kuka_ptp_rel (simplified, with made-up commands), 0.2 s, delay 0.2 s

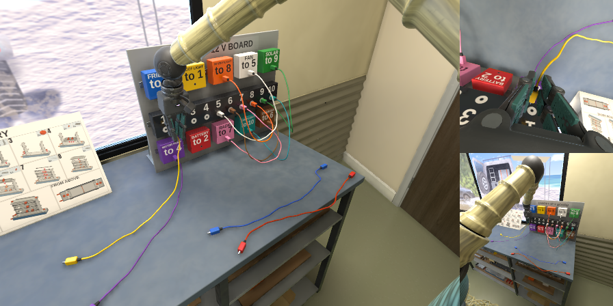R joints 127 19 32 87 -53 -50 46, 884 -164 1060, 17 -2 -99, 12 99 0, 14. Torso joints 706. Camera 231 162 1439, 64 -54 -55, -66 -75 -3

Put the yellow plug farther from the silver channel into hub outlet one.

PTP_REL {A1 -1.04, A2 -0.64, A3 0.39, A4 -1.91, A5 0.52, A6 -0.54, A7 -0.75}
GRIP(0.0)
